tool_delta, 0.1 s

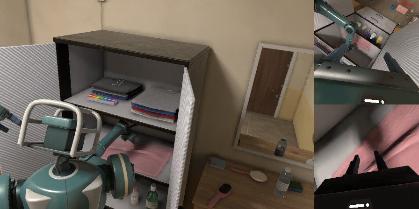R -101 906 1393, 22 82 53, 78 18 -60, 43. L -589 586 942, 53 78 34, -84 44 31, 110. Camera 1799, 3 41 91, 100 -8 0

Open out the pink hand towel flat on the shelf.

R471444494500493487500 L500500500
